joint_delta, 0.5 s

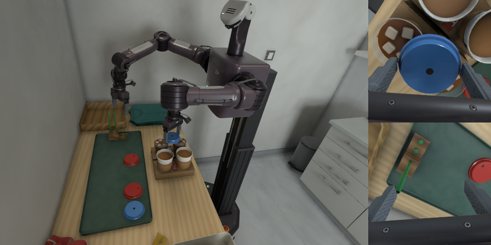R joints 105 36 -118 79 -69 16 96, 580 -237 236, 4 5 -100, -60 80 1, 100. L joints 94 6 -109 113 -71 -4 143, 311 -24 172, 0 0 -100, 80 60 0, 93. Torso joints 837. Base. Camera 515 817 838, -25 -80 -55, -97 24 9

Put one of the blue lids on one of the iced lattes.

R488412454307462581408500 L501431503539498489591498 T501 B500500500
